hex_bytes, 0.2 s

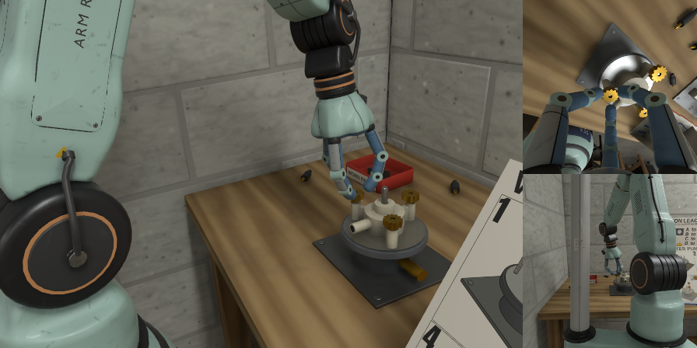R 120 302 575, 15 98 -13, 47 -19 -86, 26, tips 0 -20 145, 19 10 147, -17 12 146. Base. Camera 421, -4 42 91, 100 9 0

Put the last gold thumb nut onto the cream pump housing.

8088047F98057F12C7CBA8008008008138097FE7EC805809800800800
